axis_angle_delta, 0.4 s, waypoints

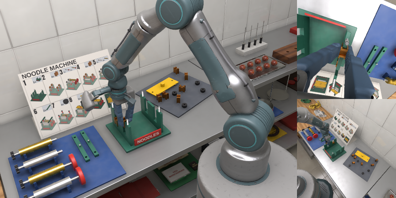R 517 125 113, -1 0 -100, 21 98 0, 17. Base. Camera -325 705 928, 62 -54 -57, -68 -73 -5

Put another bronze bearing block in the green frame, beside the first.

position: 0.0 0.0 -4.5; rotation: -0.25 -0.97 -0.02 0.6; gripper: 0.0
base: 0.0 0.0 0.0
